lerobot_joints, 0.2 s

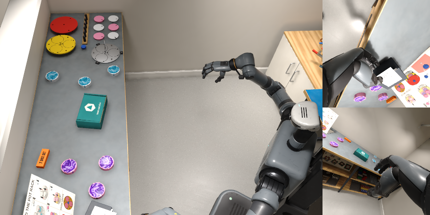R joints 30 60 4 129 63 -83 26, 558 -246 1201, 30 11 -95, 89 33 31, 62, tips 17 7 124, 27 86 125, 6 86 124, -16 86 121. L joints -1 86 -20 97 54 -32 -139, 597 599 936, 96 22 -17, 17 4 99, 33, tips 17 -22 123, 26 -72 125, 6 -71 124, -13 -40 67. Torso joints 656. Base. Camera 267 933 2408, 27 -55 -79, -86 -50 5
{"right_j1.pos": 30.4, "right_j2.pos": 60.4, "right_j3.pos": 3.8, "right_j4.pos": 128.7, "right_j5.pos": 63.1, "right_j6.pos": -83.0, "right_j7.pos": 25.6, "right_grip.pos": 65, "right_thumb_x.pos": 16.8, "right_thumb_y.pos": 7.4, "right_thumb_z.pos": 123.8, "right_index_x.pos": 27.1, "right_index_y.pos": 86.1, "right_index_z.pos": 124.7, "right_middle_x.pos": 5.6, "right_middle_y.pos": 86.2, "right_middle_z.pos": 124.1, "right_ring_x.pos": -16.1, "right_ring_y.pos": 86.3, "right_ring_z.pos": 121.2, "left_j1.pos": -1.3, "left_j2.pos": 85.5, "left_j3.pos": -19.8, "left_j4.pos": 97.0, "left_j5.pos": 54.3, "left_j6.pos": -31.9, "left_j7.pos": -139.2, "left_grip.pos": 35, "left_thumb_x.pos": 16.6, "left_thumb_y.pos": -22.0, "left_thumb_z.pos": 123.1, "left_index_x.pos": 25.8, "left_index_y.pos": -72.0, "left_index_z.pos": 124.5, "left_middle_x.pos": 5.6, "left_middle_y.pos": -71.4, "left_middle_z.pos": 124.5, "left_ring_x.pos": -13.1, "left_ring_y.pos": -40.1, "left_ring_z.pos": 66.9, "t1.pos": 656.4, "forward.pos": 0.0, "left.pos": 0.0, "turn_left.pos": 0.0}

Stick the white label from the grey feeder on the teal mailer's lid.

{"right_j1.pos": 30.4, "right_j2.pos": 60.4, "right_j3.pos": 3.8, "right_j4.pos": 128.7, "right_j5.pos": 63.1, "right_j6.pos": -83.0, "right_j7.pos": 25.6, "right_grip.pos": 65, "right_thumb_x.pos": 16.7, "right_thumb_y.pos": 7.5, "right_thumb_z.pos": 123.9, "right_index_x.pos": 27.1, "right_index_y.pos": 86.5, "right_index_z.pos": 124.7, "right_middle_x.pos": 5.6, "right_middle_y.pos": 86.4, "right_middle_z.pos": 124.1, "right_ring_x.pos": -16.5, "right_ring_y.pos": 86.4, "right_ring_z.pos": 121.3, "left_j1.pos": 4.8, "left_j2.pos": 82.8, "left_j3.pos": -23.2, "left_j4.pos": 92.6, "left_j5.pos": 56.4, "left_j6.pos": -33.1, "left_j7.pos": -143.4, "left_grip.pos": 28, "left_thumb_x.pos": 16.6, "left_thumb_y.pos": -23.0, "left_thumb_z.pos": 123.1, "left_index_x.pos": 25.8, "left_index_y.pos": -71.0, "left_index_z.pos": 124.5, "left_middle_x.pos": 5.6, "left_middle_y.pos": -70.5, "left_middle_z.pos": 124.4, "left_ring_x.pos": -13.1, "left_ring_y.pos": -40.0, "left_ring_z.pos": 66.5, "t1.pos": 656.4, "forward.pos": 0.0, "left.pos": 0.0, "turn_left.pos": 0.0}
